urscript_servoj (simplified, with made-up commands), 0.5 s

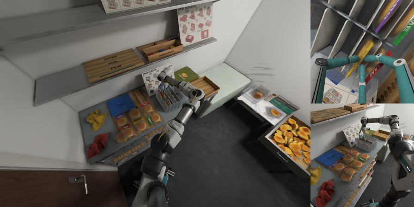R joints 66 114 -77 90 98 -74 -72, 211 -822 139, 6 -6 -100, 66 75 0, 13, tips 0 -13 199, 11 6 199, -12 7 199. Torso joints 391. Base. Head -68 56. Camera 14 -80 1053, 21 -51 -84, -93 -37 0
servoj([1.1479, 1.9958, -1.3511, 1.5755, 1.7148, -1.3000, -1.2641])
rq_move(236)
set_thumb([0.000, -0.013, 0.199])
set_index([0.011, 0.006, 0.199])
set_middle([-0.012, 0.007, 0.199])
set_torso([0.391])
set_base([0.000, 0.000, 0.0000])
set_head([-1.1903, 0.9821])

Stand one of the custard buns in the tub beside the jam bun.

servoj([1.1461, 2.0076, -1.2886, 1.5756, 1.7195, -1.3622, -1.2663])
rq_move(226)
set_thumb([0.000, -0.017, 0.200])
set_index([0.014, 0.008, 0.199])
set_middle([-0.014, 0.008, 0.199])
set_base([0.000, 0.000, -0.0001])
set_head([-1.1881, 0.9825])
